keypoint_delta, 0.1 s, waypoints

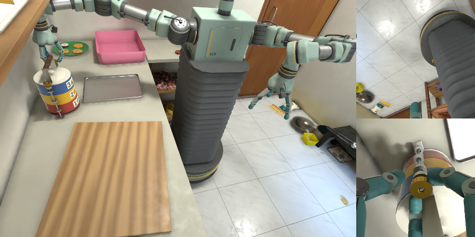R -560 522 891, 0 100 0, 82 0 -57, 32, tips 0 -23 147, 21 12 146, -21 12 146. L 438 495 640, 0 100 0, -98 0 -18, 142, tips 0 82 147, 71 -41 147, -71 -41 147. Base. Camera 732, 7 69 72, 99 -10 0

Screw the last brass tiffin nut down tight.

R500500502507499499494499499t500503500i498499500m504498500 L500500500500500500500500500 B500500500
